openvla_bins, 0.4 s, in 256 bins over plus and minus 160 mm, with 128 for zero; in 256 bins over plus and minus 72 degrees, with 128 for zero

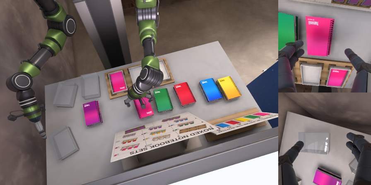R -466 163 747, -14 71 69, -60 -62 51, 102, tips 0 -60 146, 12 59 147, -12 59 146. L -1 50 838, 8 42 91, -95 30 -6, 97, tips 0 58 145, 12 -57 147, -12 -57 147. Base. Camera 881, -6 -40 -91

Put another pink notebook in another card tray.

128 128 128 128 128 128 207 128 128 128 128 128 128 128 128 128 139 142 134 129 127 130 197 128 128 128 128 128 128 128 128 128 128 128 128
